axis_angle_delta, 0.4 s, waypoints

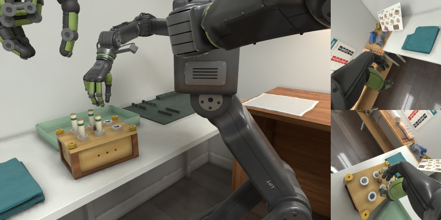R 368 34 968, 1 -1 -100, 11 99 -1, 30, tips 15 24 124, 24 69 126, 6 69 125, -10 41 65, -21 40 59. L 204 480 1176, 1 0 -100, -94 -34 -1, 34, tips 15 -22 125, 24 -71 125, 6 -71 125, -10 -40 66, -21 -39 59. Base. Camera -26 768 1192, 22 -92 -31, -97 -22 -3

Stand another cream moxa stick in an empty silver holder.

right position: 1.2 -14.6 1.2; rotation: 0.01 0.00 -1.00 19.5; gripper: 3.0; thumb: 0.0 0.0 0.0; index: 0.0 -0.1 0.0; middle: 0.0 0.0 0.0; ring: 0.0 -0.1 0.1; little: 0.0 -0.1 0.1
left position: 0.0 0.0 0.1; rotation: 0.90 -0.42 0.10 0.1; gripper: 3.4; thumb: 0.1 0.0 0.0; index: 0.0 0.0 0.0; middle: 0.0 0.0 0.0; ring: 0.0 0.0 0.0; little: 0.0 0.0 0.0
base: 0.0 0.0 0.0
